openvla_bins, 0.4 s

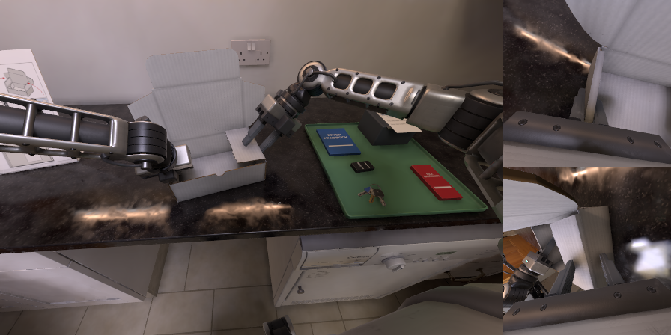R 8 -61 505, -64 67 38, 70 30 65, 47. L -208 10 511, -16 24 96, 95 -22 21, 9. Base. Head -15 46. Camera 395, 0 -70 -72

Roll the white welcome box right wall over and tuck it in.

126 133 138 149 174 85 79 129 128 128 128 128 128 20 128 128 128 128 128
